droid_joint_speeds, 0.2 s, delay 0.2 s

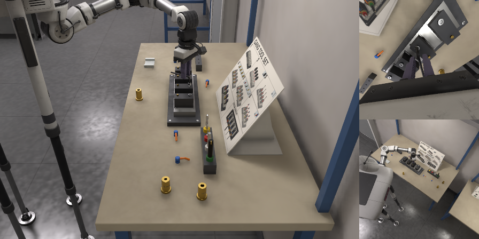R joints -11 105 94 95 75 86 -22, 661 -315 996, -2 2 -100, -87 -49 1, 19. Torso joints 677. Base. Camera 122 -1378 1610, 35 74 -57, 90 -44 0

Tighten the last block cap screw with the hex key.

[-0.05, 0.07, -0.07, 0.23, -0.04, -0.01, -0.18, 0.83, 0.000, 0.000, 0.000, 0.00]
